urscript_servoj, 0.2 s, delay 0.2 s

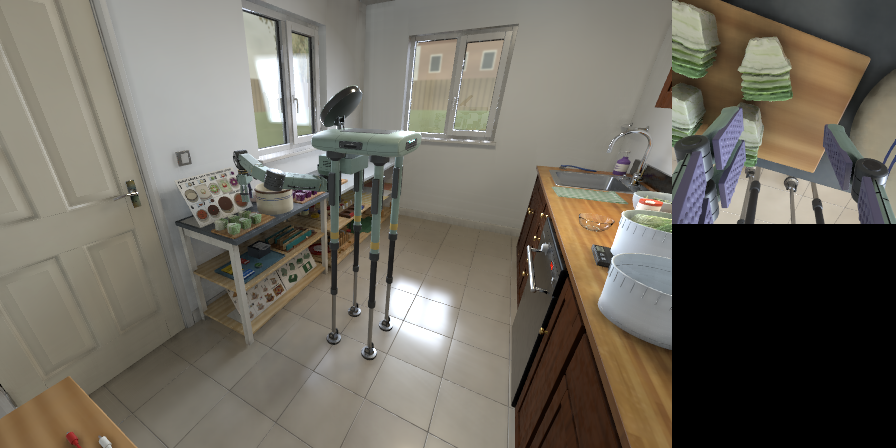R joints -79 102 78 99 74 101 136, 658 228 929, -3 -2 -100, 35 -93 1, 59. Torso joints 604. Base. Camera -628 1330 1467, 47 -78 -41, -86 -52 -1
servoj([-1.3824, 1.7888, 1.3648, 1.7334, 1.2900, 1.7554, 2.3797])
rq_move(130)
set_torso([0.604])
set_base([0.000, 0.000, 0.0000])

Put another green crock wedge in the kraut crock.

servoj([-1.3956, 1.7872, 1.4332, 1.6955, 1.2808, 1.7475, 2.4421])
set_base([0.000, 0.000, 0.0001])
